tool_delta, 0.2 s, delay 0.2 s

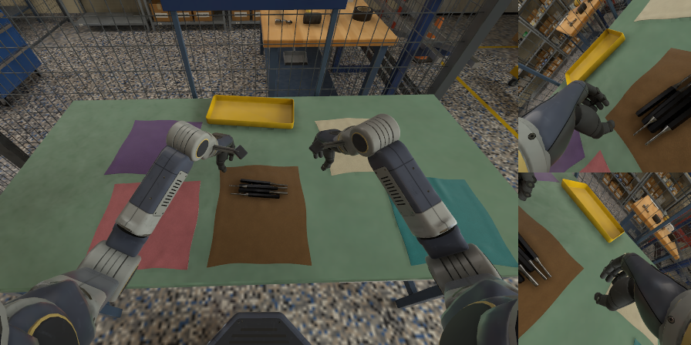R 182 516 444, 0 100 2, -23 -2 97, 31, tips 15 24 125, 21 70 125, 4 70 125, -13 70 122, -28 72 109. L -100 541 457, 1 100 3, -26 3 -97, 31, tips 15 -24 124, 21 -70 125, 4 -70 125, -12 -70 122, -28 -73 109. Base. Head 0 52. Camera 1452, 0 79 61, 100 0 0

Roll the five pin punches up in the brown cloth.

R560525520499500498501t500500500i501500501m500499500r500500500l500500500 L501499522500500500501t500500500i500500500m500500500r500500500l500500500 B500500500
